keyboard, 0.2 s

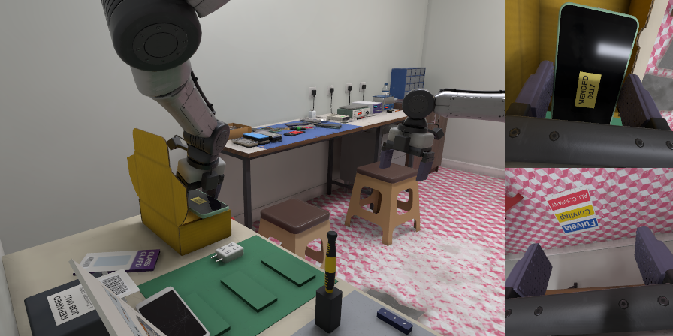R 389 281 854, -11 99 1, 59 7 -80, 94. L -137 302 746, -23 93 29, 78 0 63, 72. Base. Camera 403, -1 30 95, 100 2 0

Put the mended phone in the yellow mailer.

L> a31 w25 x10
